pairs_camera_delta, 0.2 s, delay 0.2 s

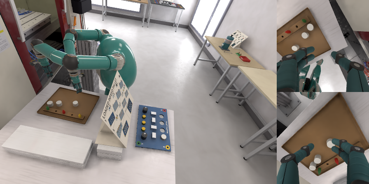R -501 -22 1162, -16 72 68, 69 57 -45, 46, tips 0 -32 145, 12 31 146, -12 31 146. L -688 -137 1084, -15 72 67, -73 -55 42, 44, tips 0 31 145, 12 -30 147, -12 -30 147. Base. Camera 969, 15 -73 -67

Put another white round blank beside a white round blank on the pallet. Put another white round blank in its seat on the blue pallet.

R: position x=-10 y=+49 z=-24 rotation rx=-0.3 ry=-1.1 rz=-0.7 grip=+1 thumb thumb_x=+0 thumb_y=+0 thumb_z=+0 index index_x=+0 index_y=+0 index_z=+0 middle middle_x=+0 middle_y=+0 middle_z=+0 | L: position x=-3 y=+99 z=-2 rotation rx=+1.0 ry=-4.1 rz=-3.8 grip=+1 thumb thumb_x=+0 thumb_y=+0 thumb_z=+0 index index_x=+0 index_y=+1 index_z=+0 middle middle_x=+0 middle_y=+0 middle_z=+0 | base forward=+0 left=+0 turn_left=+0.0
